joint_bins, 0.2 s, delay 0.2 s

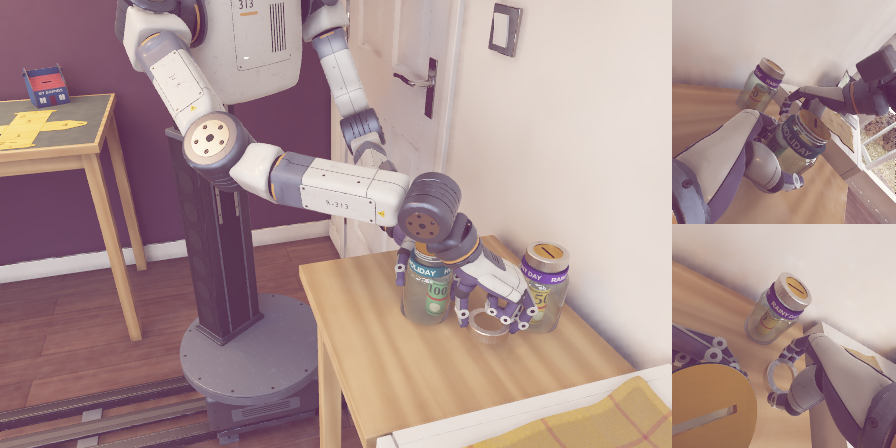R joints 60 18 -48 44 62 -55 -25, 748 -168 52, 0 0 -100, 81 59 0, 53, tips 15 14 124, 24 81 125, 6 83 125, -10 41 58, -21 39 53. L joints 28 -1 -52 71 -37 -28 140, 637 -155 63, 44 -84 -31, -89 -46 -1, 74, tips 16 -5 125, 20 -94 127, 3 -92 125, -13 -91 121, -27 -91 109. Torso joints 720. Camera 941 -765 557, -54 67 -50, 78 63 0

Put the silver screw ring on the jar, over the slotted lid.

138 132 134 134 147 97 93 101 128 128 128 128 128 128 128 128 128 127 129 127 128 129 127 128 128 128 128 128 128 128 156 128 128 128 128 128 128 128 128 128 128 128 128 128 128 128 128
